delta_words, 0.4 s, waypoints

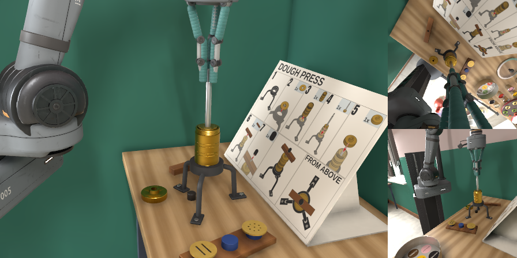R 32 158 742, 0 100 0, 98 0 18, 7. Base. Camera 438, 0 34 94, 100 -1 0

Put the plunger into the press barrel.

R down 58 tipaway 0 close 7 B500500500
